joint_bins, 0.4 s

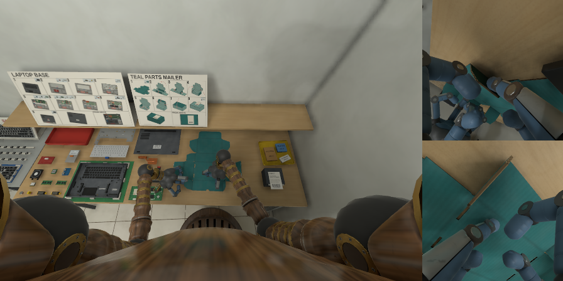R joints -11 -3 -12 83 9 -85 -65, 422 -34 20, -13 12 -98, 5 99 11, 12, tips 0 2 177, 34 0 132, 0 34 132, -34 0 132. L joints -11 -13 24 84 44 -86 -113, 385 186 33, -2 -64 -77, 3 77 -64, 15, tips 0 0 179, 34 0 132, 0 -34 132, -34 0 132. Torso joints 661. Base. Head 0 60. Camera 97 1 1108, 50 0 -87, 0 -100 0

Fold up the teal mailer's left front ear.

128 128 128 128 128 128 128 39 128 127 128 128 128 128 128 128 128 128 128 128 127 127 126 131 129 129 131 19 128 128 128 128 128 128 128 128 128 128 128 128 128 128 128 128 128 128
